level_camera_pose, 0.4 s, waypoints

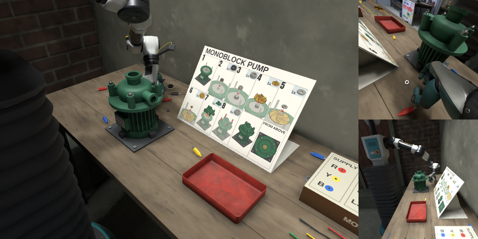R -81 538 947, 33 94 -8, -33 3 -94, 12, tips 18 28 106, 17 67 108, 6 43 74, -10 40 66, -21 39 60. Base. Camera 592, -1 57 82, 100 1 0
R480635487533594492467503406012t500500500i500500500m500500500r500500500l500500500 B500500500

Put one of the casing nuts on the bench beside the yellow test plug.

R487638481534594496480503402012t500500501r500500499 B501500501
